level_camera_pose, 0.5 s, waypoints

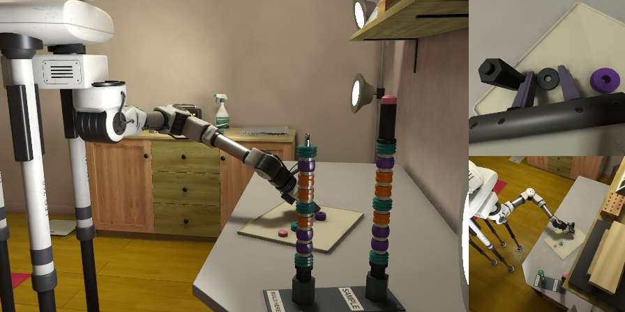R 256 475 1411, 69 67 27, 37 0 -93, 36. Base. Camera 499, 0 21 98, 100 1 0
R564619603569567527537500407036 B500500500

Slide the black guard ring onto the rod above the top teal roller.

R564613603569567527537500407026
